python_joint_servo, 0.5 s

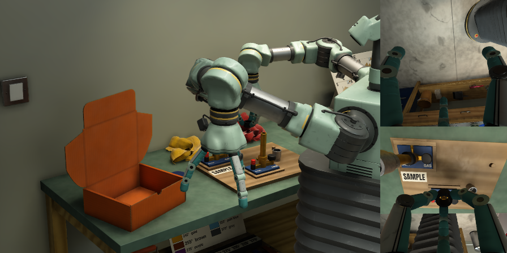R joints 102 41 -99 91 -115 107 -23, 541 -242 176, 1 0 -100, -79 -62 0, 25, tips 0 -20 146, 19 11 146, -17 10 146. L joints 113 20 62 105 18 128 91, 183 581 334, 0 0 -100, 0 -100 0, 142, tips 0 82 147, 71 -41 147, -71 -41 147. Torso joints 393. Base. Camera -419 1669 913, 50 -80 -33, -85 -53 0
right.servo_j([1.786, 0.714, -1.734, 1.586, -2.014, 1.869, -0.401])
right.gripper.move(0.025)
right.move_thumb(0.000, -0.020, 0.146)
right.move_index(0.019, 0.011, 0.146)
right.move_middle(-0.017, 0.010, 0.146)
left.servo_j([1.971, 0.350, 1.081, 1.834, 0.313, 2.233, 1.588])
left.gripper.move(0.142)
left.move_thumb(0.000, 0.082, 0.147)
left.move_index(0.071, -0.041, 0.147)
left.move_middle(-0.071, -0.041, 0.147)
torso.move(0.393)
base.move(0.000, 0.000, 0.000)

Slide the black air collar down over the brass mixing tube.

right.servo_j([1.864, 0.771, -1.748, 1.906, -1.952, 1.853, -0.803])
right.gripper.move(0.010)
right.move_thumb(0.000, -0.010, 0.142)
right.move_index(0.006, 0.003, 0.140)
right.move_middle(-0.003, 0.002, 0.139)
left.servo_j([1.970, 0.348, 1.081, 1.833, 0.313, 2.235, 1.590])
